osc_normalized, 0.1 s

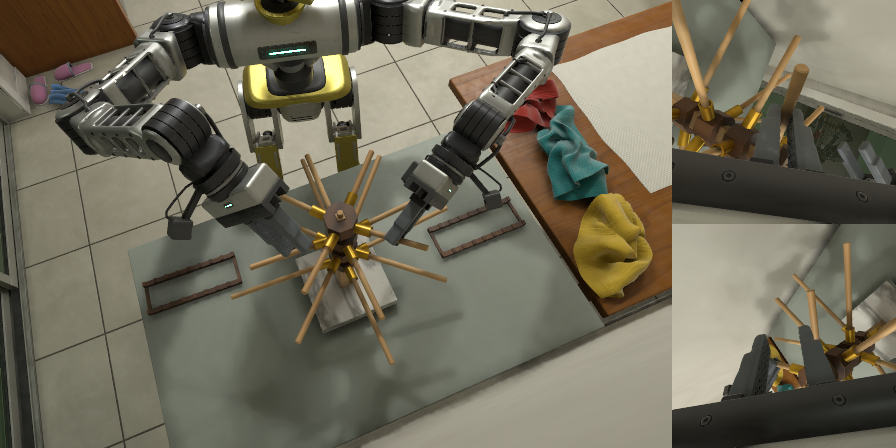R 573 -16 438, 48 52 -71, -24 -69 -68, 30. L 548 138 359, 57 -67 -48, 28 -39 88, 9. Base. Camera 810 37 1005, -42 2 -91, 12 99 -4

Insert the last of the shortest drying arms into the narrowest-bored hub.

[0.000, 0.000, 0.000, 0.000, 0.000, 0.000, 0.46, -0.009, -0.006, -0.003, 0.000, 0.000, 0.000, 1.00, 0.000, 0.000, 0.000]
